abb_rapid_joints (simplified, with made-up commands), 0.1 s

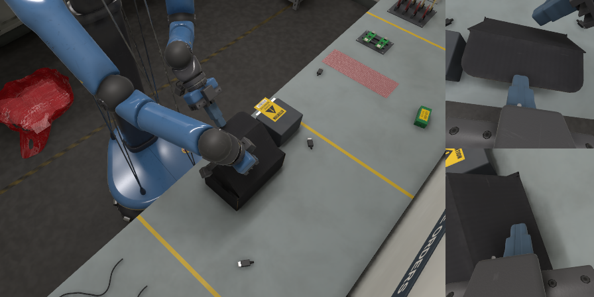R joints -15 35 68 31 -91 -67, 624 53 954, 3 54 -84, 100 -6 0, 0. L joints -36 -6 124 -28 -83 37, 475 61 973, 70 8 -71, 12 -99 0, 0. Torso joints 719. Base. Camera 949 -319 1774, -42 34 -84, 64 77 0
T_ROB_R: MoveAbsJ [-15.4,35.1,67.7,31.0,-90.8,-67.4], v10, fine, tool0;
T_ROB_R: g_MoveTo 0.0;
T_ROB_L: MoveAbsJ [-35.7,-6.3,123.8,-28.3,-82.6,37.0], v10, fine, tool0;
T_ROB_L: g_MoveTo 0.0;
Set_torso [719.0];
Set_base [0.0,0.0,0.0];

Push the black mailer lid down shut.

T_ROB_R: MoveAbsJ [-15.3,34.6,67.9,31.0,-90.7,-67.5], v20, fine, tool0;
T_ROB_L: MoveAbsJ [-35.6,-6.3,123.7,-28.3,-82.6,37.0], v10, fine, tool0;
T_ROB_L: g_MoveTo 0.2;
